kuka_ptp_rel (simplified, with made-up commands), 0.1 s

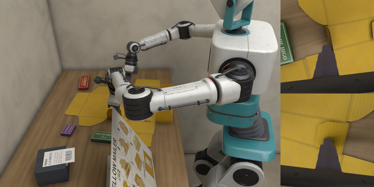R joints 76 34 -89 72 -84 64 -157, 574 -141 22, 8 35 -93, 20 -92 -33, 0. L joints 87 34 -99 92 87 -60 67, 535 84 67, 18 -28 -94, 11 -95 30, 0. Torso joints 337. Base. Camera 110 993 804, 27 -80 -54, -95 -30 -3

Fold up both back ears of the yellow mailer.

R: PTP_REL {A1 0.00, A2 -0.04, A3 0.00, A4 -0.07, A5 0.02, A6 0.02, A7 -0.03}
L: PTP_REL {A1 -0.86, A2 -2.08, A3 0.20, A4 -1.84, A5 -0.04, A6 0.63, A7 0.12}
